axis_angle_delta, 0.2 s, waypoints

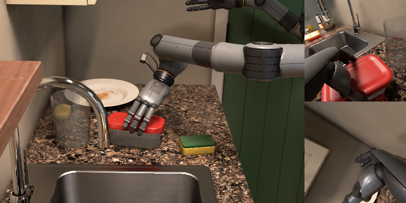R 456 -324 342, 75 66 3, 65 -72 -22, 96, tips 17 -13 122, 29 106 124, 6 107 125, -18 107 121. L 679 140 74, 38 -1 -93, -26 -96 -10, 96, tips 17 11 123, 29 -106 124, 6 -104 125, -18 -102 121. Camera 650 1504 722, -1 -92 -39, -100 1 2

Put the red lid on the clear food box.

right position: 0.0 0.0 0.0
left position: 0.0 0.2 -0.5; rotation: -0.98 0.20 0.00 2.3; gripper: 8.4; thumb: 0.0 -0.7 0.2; index: -0.1 0.5 0.2; middle: 0.0 0.1 0.0; ring: 0.0 0.1 0.0
